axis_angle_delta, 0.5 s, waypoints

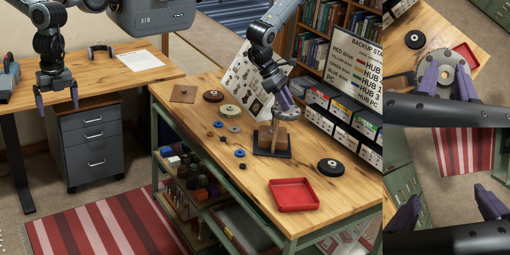R 300 -463 394, 0 0 -100, 0 100 0, 94. L 501 289 319, 53 31 -79, 50 -86 0, 29. Base. Camera 1528 -711 1099, -73 43 -54, 49 87 3

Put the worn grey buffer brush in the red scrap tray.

right position: 0.0 0.0 0.0; rotation: -0.36 0.93 0.05 0.2
left position: 0.0 0.0 0.0; rotation: -0.79 -0.27 -0.56 0.1; gripper: 0.0
base: 5.5 4.1 -9.7
